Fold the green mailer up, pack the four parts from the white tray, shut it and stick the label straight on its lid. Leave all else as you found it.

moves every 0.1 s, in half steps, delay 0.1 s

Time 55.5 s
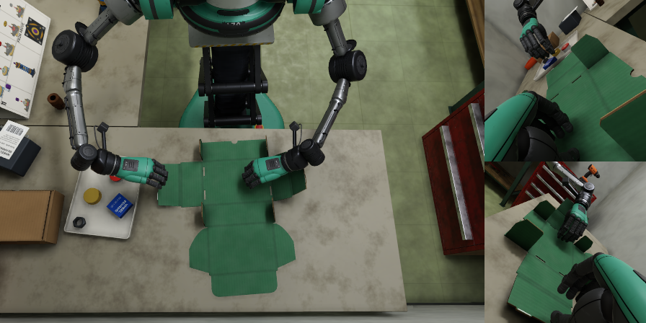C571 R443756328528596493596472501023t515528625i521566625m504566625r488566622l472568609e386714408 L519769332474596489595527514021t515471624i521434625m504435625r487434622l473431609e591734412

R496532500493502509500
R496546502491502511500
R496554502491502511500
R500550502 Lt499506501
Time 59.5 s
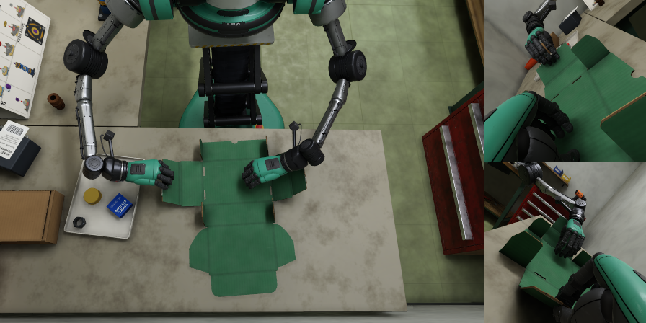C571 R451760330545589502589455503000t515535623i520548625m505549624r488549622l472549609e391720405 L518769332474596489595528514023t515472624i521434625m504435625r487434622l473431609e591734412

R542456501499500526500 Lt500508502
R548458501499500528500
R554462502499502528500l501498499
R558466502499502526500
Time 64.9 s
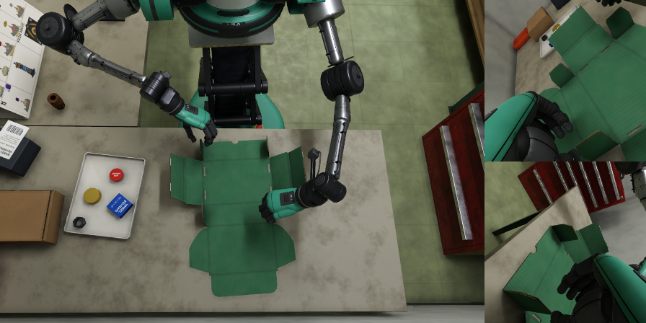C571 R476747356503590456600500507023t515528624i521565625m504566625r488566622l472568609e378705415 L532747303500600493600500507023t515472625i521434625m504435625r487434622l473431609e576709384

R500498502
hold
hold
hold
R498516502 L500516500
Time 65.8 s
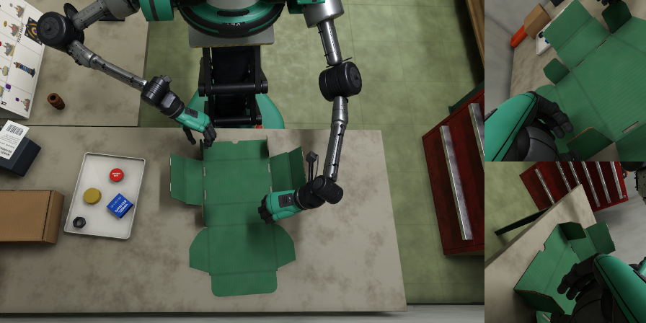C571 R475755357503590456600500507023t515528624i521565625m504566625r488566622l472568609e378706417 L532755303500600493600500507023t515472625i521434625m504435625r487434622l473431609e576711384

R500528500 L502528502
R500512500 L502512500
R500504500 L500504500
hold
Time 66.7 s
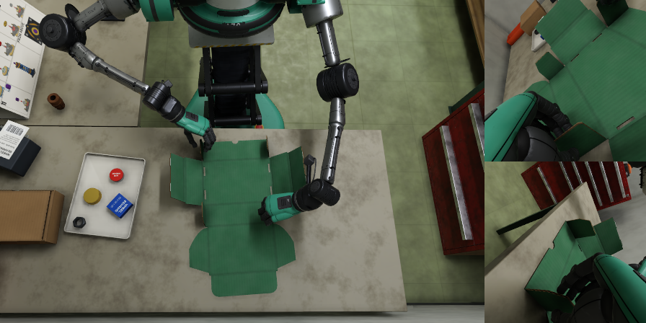C571 R475760357503590456600500507018t515531624i521564626m504563626r488563622l472565609e379708418 L533760303500600493600500507016t515469625i521438625m504438625r487438622l473435609e575713385

Rt500505500i500494500m500494500r500495500l500494500 Lt500495500i500505500m500505500r500506500l500505500
Rt500504500i500495500m500494500r500495500l500494500 Lt500495500i500505500m500505500l500505500
Rt500505500i500493500m500494500r500495500l500494500 Lt500495500i500505500m500505500r500505500l500505500
Rt500505500i500494500m500494500r500495500l500495500 Lt500495500i500506500m500505500r500505500l500505500
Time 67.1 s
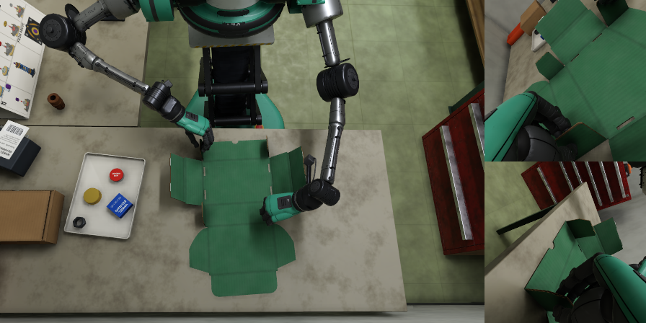C571 R475760357503590456600500507005t515536625i521557626m504556626r488557622l472557609e379708418 L533760303500600493600500507005t515463625i521443626m504444625r487445622l473441609e575713385

Rt500505500i500494500m500495500r500495500 Lt500495500i500506500m500505500l500505500
Rt500506498i499495498m501498499r500494500l500496500 Lt500494498i499503499m500502499r500504500l500506500
Rt502519492i499489495m501495497r500494500l500495500 Lt502480492i499509496m500505497
Rt504531484i498484492m501492495 Lt504469484i498515492m501508495
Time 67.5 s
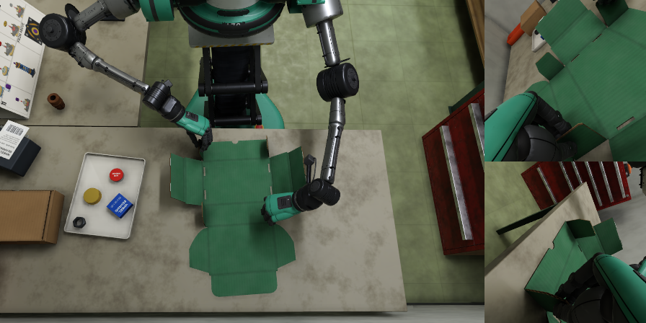C571 R475760357503590456600500507000t515538625i521553626m504553626r488551622l472552610e379708418 L533760303500600493600500507000t515461625i521447626m504447626r487450622l473447609e575713385

R500500500502500500500t504534481i498482491m501491494r501495497 L500498500498498500500t505467482i499517491m501510494
R500498496508500501500t504534482i499481491m501491495r501493497 L502498504492498499500t505468483i499519491m501512494r500502500l500502500
R501496492516500502500 L503496506486500498500i502520491e532514520
R503494488526500503500r501495498 L505496511478502498500
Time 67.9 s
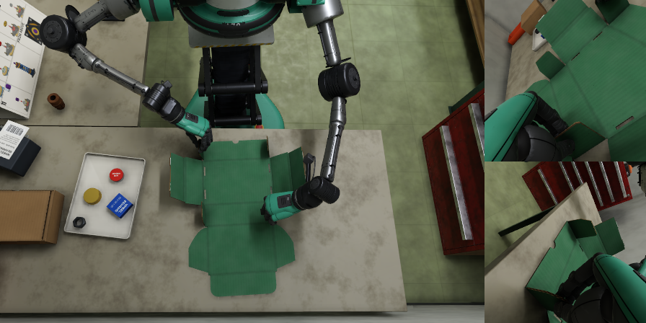C571 R475760356503591460600500507000t516540624i521552625m505552625r487550622l472549610e379708417 L533760303501599490600500507000t515458624i520446625m504446626r487452622l473450609e576714386

R504494482534500502500i498482492r501494497 L504494515472500499500
R504494480536502502500 L506494517468500499500
R504496480538502504500 L504494517468502499500
R504500478538500504500 L502496518468502499500
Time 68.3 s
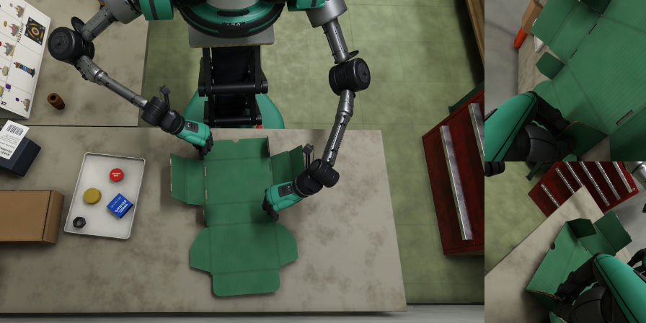C571 R475758354502598482600500507000t516539624i523551626m505551625r487549622l472549610e384713410 L534759305502595469600500507000t515458624i521446626m504446626r487453622l473451609e586720394

R503502476538500502500 L500498518468500499500
R505506474530500503500 L498500520468500497500
R507508475522496502500i496484492m499493497 L496500522466502496500t504470484m501513493
R507510477516494502500 L495502524464502498500
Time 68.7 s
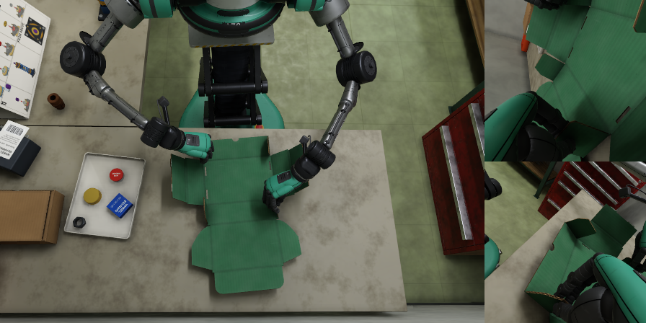C571 R476757350500600504600500509000t516539624i523551625m505551624r487550622l472549610e392717401 L534758308504585448600499506000t515458624i521447626m504446626r487453622l473451609e594725404

R509514477510492503500 L495504524464502498500
R509516477504490502500 L493506523464502498500
R509520477500486500500r502492496 L493506523462502498500m501514492
R507524477496486500500t502534482m501491495r502493497 L493508525464502498500
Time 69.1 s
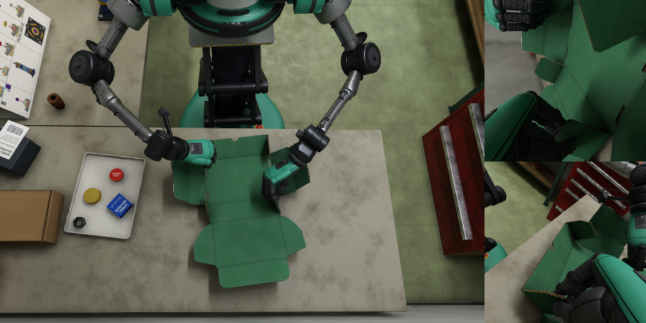C571 R478757346499599510599499517000t518540624i525551625m504551625r487551623l472549610e398718395 L533758313504569428600500506000t515458624i521447626m504445627r487453622l473451609e600728415

R507528477494484499500 L493508525470502499500
R507534475488482499500 L491510527480504500500
R507540477484480498500 L489512527
R502538480486484498500 L491512525
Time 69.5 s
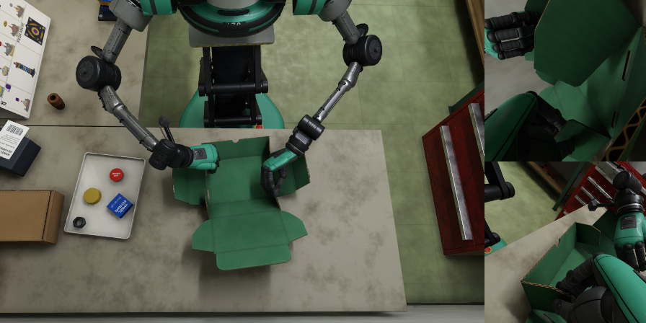C571 R480759341500600505595499530000t519542623i526553626m504554626r488549622l472549610e403719391 L533758318504553416600500504000t513458624i521447625m501446626r487453622l473451609e603731425

R500534486490490499500 L492512519504502500500
R497528492492496499500t503529485i493481491m501485492 L495512511
R496522498
hold
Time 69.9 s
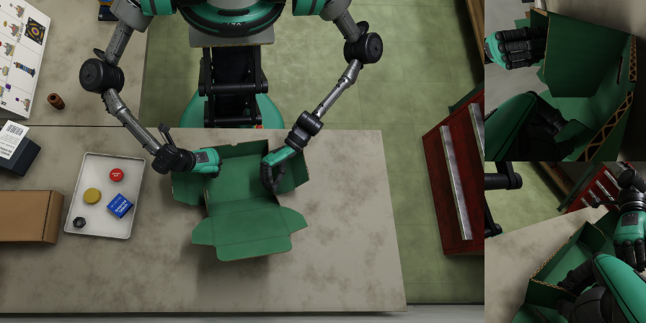C571 R481762339501600499593499536000t515544622i524554626m503558628r489544620l472549610e406720390 L532759320503553415600500504000t513458623i521446626m501446626r487453622l473451609e604731428

Ri497479490m503483490 Lm504514492
hold
R496514500500498500500 L497512508504498500500
R496512498500494500500 L501512512504494500500
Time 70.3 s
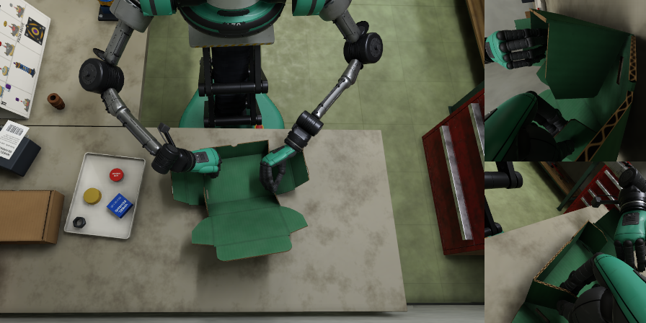C571 R481762339501600499593499536000t513544622i521554626m507557627r489544620l472549610e405720390 L532759320503553415600500504000t513458623i521446626m504446626r487453622l473451609e604731428

R498512498500490502500t508528485 L502514516504492500500
R498512496498488502500 L506516521504488500500t508470485
R499514494500490502500 L505520525504490500500
R499516492502496502500 L501524528508496499500
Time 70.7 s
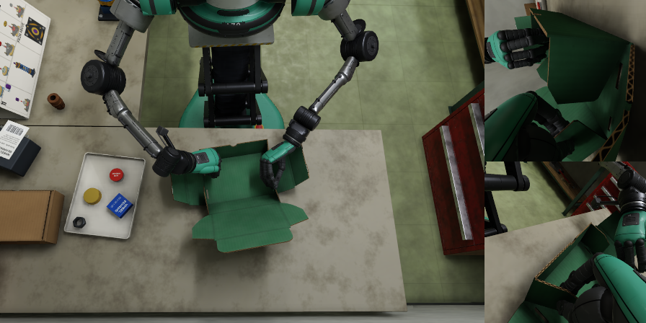C571 R481762338502600499590499543000t514544622i521554626m508556627r489544620l472549610e407720389 L533759324509552415599501511000t514458624i521447626m505446626r487453622l473451609e603734432

R501518490508500505500t509528485m497483491 L495528526512500499500
R502522486517500510500 L495534524516500500500
R504524484521500512500 L496538522516500500500t505467482i498519491m500510495
R503522488519500512500 L498540518516500502500
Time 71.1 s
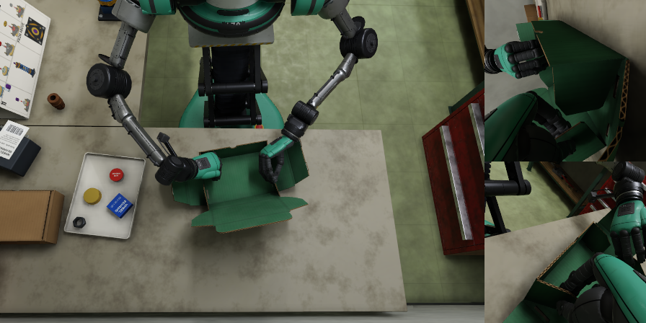C571 R481764337497600508590499544000t514543623i521554626m505556627r489544620l472549610e412719385 L532759328509554416599500511000t515459624i521447626m505448625r487454620l473451609e603735435

R501518492511500509500t510529485i498480491m500484492 L501540512516500502500
R500514496506500505500
Rm499483491 L504538504
R496514498t510529484i497482491m497481489
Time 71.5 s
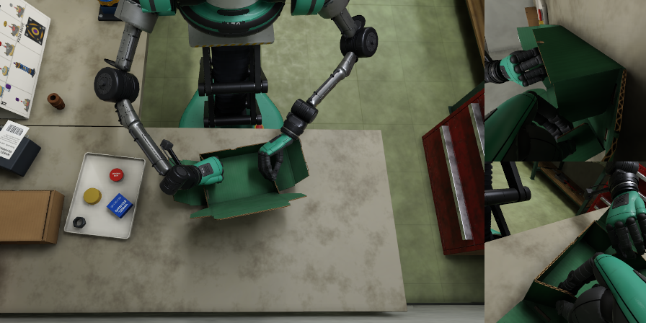C571 R482765336493598516590499544000t515543623i523553626m508557627r489544620l472549610e418718381 L531760330508554416599501510000t515459624i524447626m504448625r487454619l473451609e603735436

R496514498
Rm499483491
Rt512530484i501478490m499484492
Rm498484491
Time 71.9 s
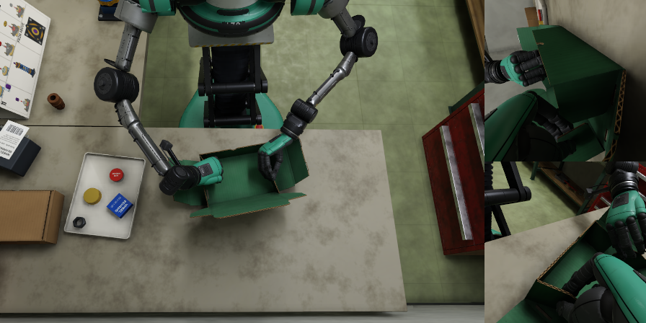C571 R481765336493598516590499544000t514543623i518553625m508555627r489544619l472549610e418718381 L531760330508554416599501510000t515459624i524447626m504448625r487454619l473451609e603735436

Rt508530484m498485492 L504536502512498499500
R498512498498500502500t507531484i499481491m504488494 L503536506506496499500
R498510500498498502500 L501534510498496500500
R496510500498496502500m501486493 L498532514490494499500
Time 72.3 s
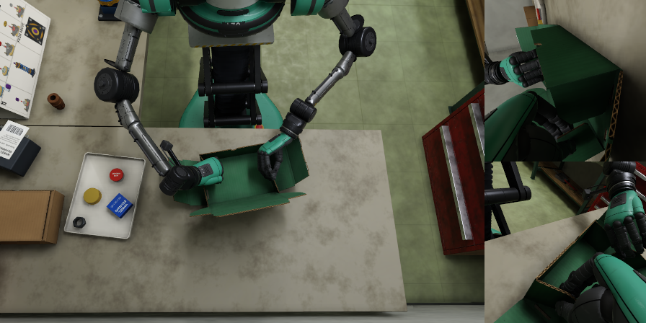C571 R481765335493599516589499545000t514542623i521553626m504556627r489544619l472549610e418718381 L531760330510551414599500512000t515459624i524447626m504448625r487454620l473451609e602736438

R494508499500496500500 L496530514488494497500
R494508499500496500500 L496526514492496497500
L497524512498498500500
L499520510502498500500
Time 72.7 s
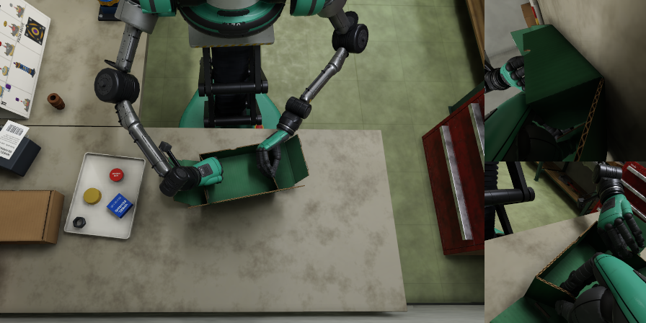C571 R481765335493599516588499547000t515543623i521554626m506556627r489544619l472549610e418718381 L531761332513539409599500514000t515459624i524447626m504447626r487454620l473451609e598740445

R498508502498500502500
L500518504
hold
hold
